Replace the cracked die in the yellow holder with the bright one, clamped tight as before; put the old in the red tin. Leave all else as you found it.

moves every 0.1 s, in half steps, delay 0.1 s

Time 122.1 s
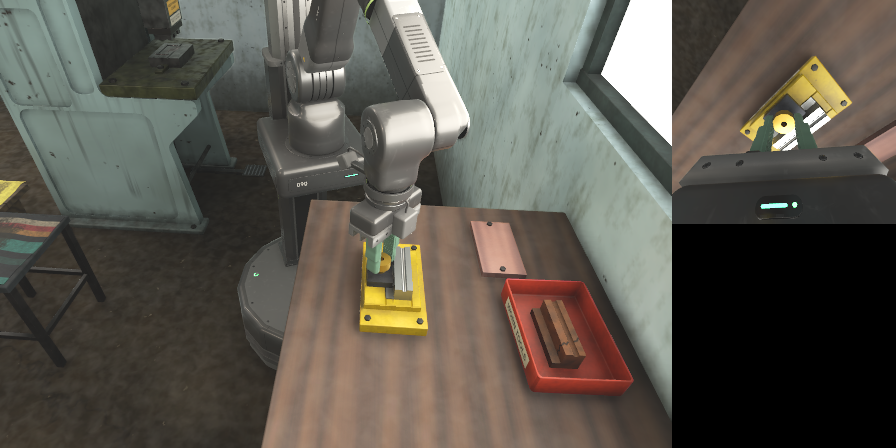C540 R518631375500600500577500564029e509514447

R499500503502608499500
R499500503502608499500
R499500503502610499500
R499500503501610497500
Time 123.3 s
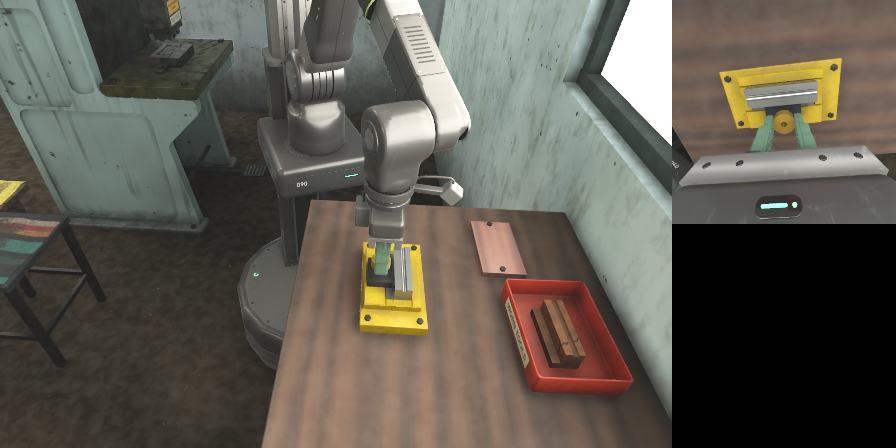C540 R518631375500600500470500405029e509515447

R499500503500596500500
R499500503500584500500
R499500503500568500500
R499500503500554500500
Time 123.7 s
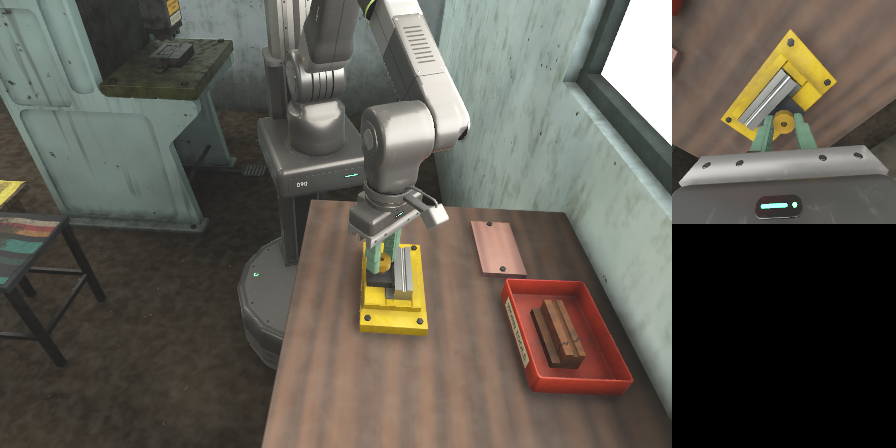C540 R518631375500600500419500441029e509515447

R498500501499536498500
R498500501499518498500
hold
hold
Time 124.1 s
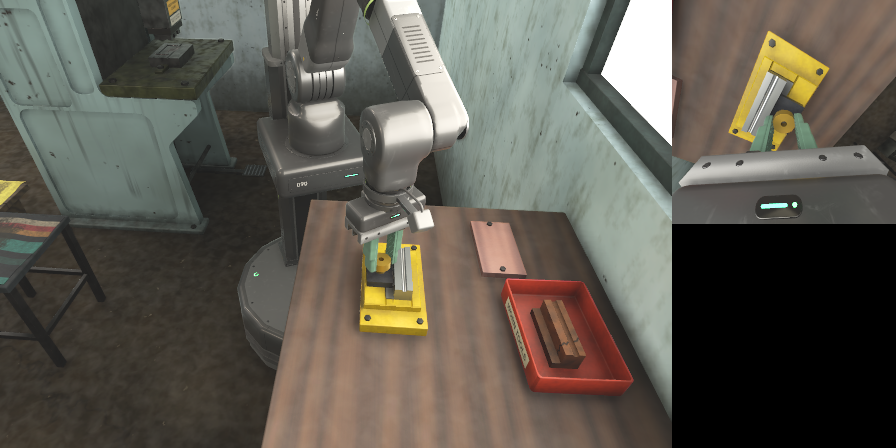C540 R518631375501600500412501453029e509515447

R498500501500504500511
hold
hold
hold
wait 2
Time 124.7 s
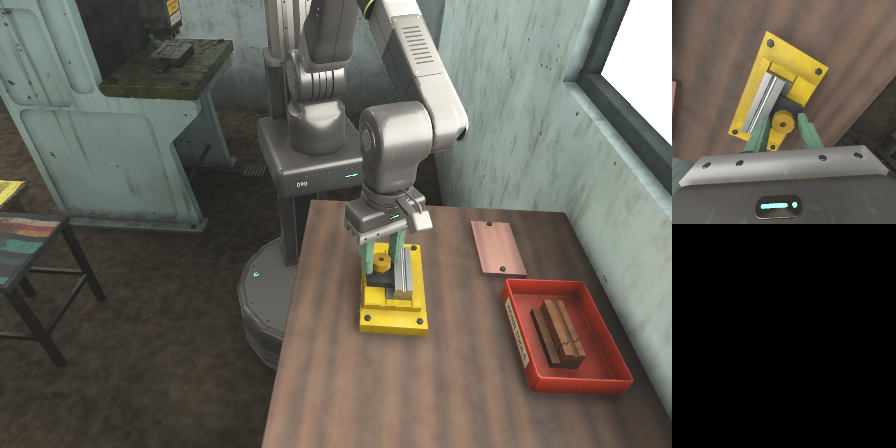C540 R518632375501600500411501454040e509515447

R499496503500498500500
R499498503500476500500
R501498502500450500500
R500498500499424498500
